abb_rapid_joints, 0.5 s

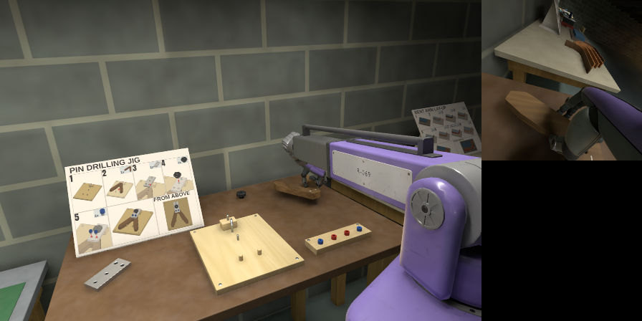R joints 28 83 238 -33 -80 110, 665 -445 55, 23 -5 -97, -63 -77 -11, 32, tips 14 23 122, 24 70 123, 6 69 123, -8 28 66, -17 31 58. Torso joints 707. Base. Camera -18 479 541, 74 -60 -31, -64 -76 -7
MoveAbsJ [28.4,83.0,237.7,-33.0,-80.1,110.3], vmax, fine, tool0;
g_MoveTo 31.9;
Set_thumb [14.4,22.5,122.0];
Set_index [23.9,69.6,123.1];
Set_middle [5.7,69.3,122.6];
Set_ring [-8.0,27.9,66.2];
Set_little [-16.7,30.5,57.5];
Set_torso [707.5];
Set_base [0.0,0.0,0.0];

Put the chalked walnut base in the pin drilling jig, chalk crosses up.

MoveAbsJ [25.8,83.7,160.9,-30.5,-70.0,91.8], vmax, fine, tool0;
g_MoveTo 17.0;
Set_thumb [17.9,50.4,111.9];
Set_index [21.9,53.4,119.3];
Set_middle [5.3,55.9,117.7];
Set_ring [-7.9,29.1,63.0];
Set_little [-16.5,31.2,57.0];
